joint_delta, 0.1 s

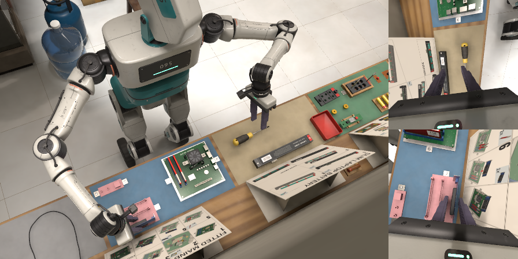R joints 77 50 -82 66 -78 79 -76, 559 -312 56, 2 34 -94, 100 -1 2, 32. L joints 75 70 -62 130 -104 96 -28, 422 297 178, 34 5 -94, -94 -9 -34, 50. Torso joints 350. Base. Camera 770 -302 1335, -34 27 -90, 46 89 9

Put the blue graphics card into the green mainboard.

R500500500500500500500468 B500500500
